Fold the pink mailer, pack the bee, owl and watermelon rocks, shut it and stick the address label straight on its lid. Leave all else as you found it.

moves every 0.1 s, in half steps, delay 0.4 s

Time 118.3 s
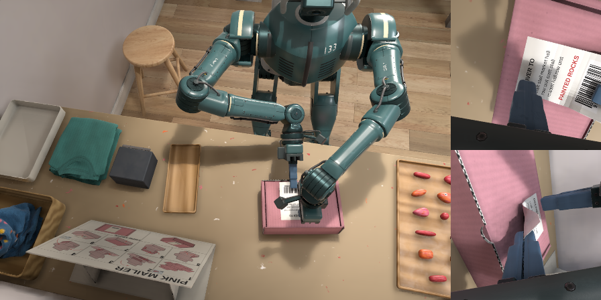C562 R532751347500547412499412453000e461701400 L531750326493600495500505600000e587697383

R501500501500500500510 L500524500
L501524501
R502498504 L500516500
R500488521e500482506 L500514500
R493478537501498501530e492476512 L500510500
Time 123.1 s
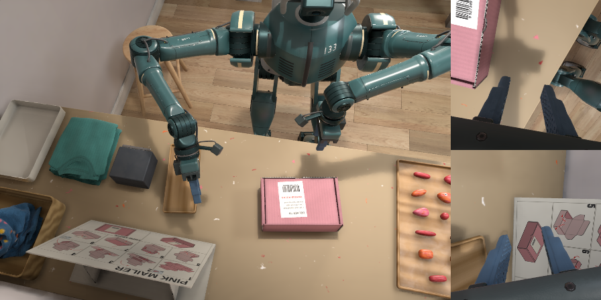C562 R462738336512571430512429430040e422702442 L551737378493600495500505600040e627669400

hold
hold
hold
hold
hold
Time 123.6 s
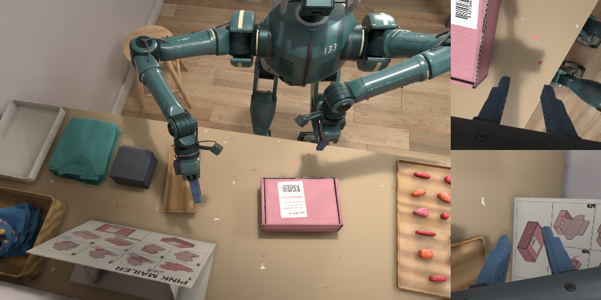C562 R462738336512571430512429430040e422702442 L551737378493600495500505600040e627669400

hold
hold
hold
hold
hold
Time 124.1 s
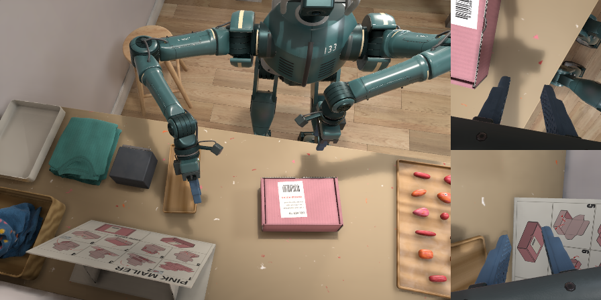C562 R462738336512571430512429430040e422702442 L551737378493600495500505600040e627669400

done
